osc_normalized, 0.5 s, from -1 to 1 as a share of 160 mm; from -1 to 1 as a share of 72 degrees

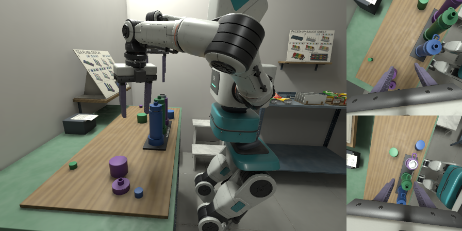R 428 -12 283, 0 0 -100, -99 -11 0, 66. L 461 248 201, 10 -14 -98, -82 -58 0, 72. Base. Camera 296 815 394, 5 -94 -33, -100 -6 2

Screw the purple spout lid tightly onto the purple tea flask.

[0.000, 0.000, 0.000, 0.000, 0.000, 0.000, -0.04, 0.037, 0.716, -0.540, 0.061, 0.065, 0.267, -0.13, 0.000, 0.000, 0.000]
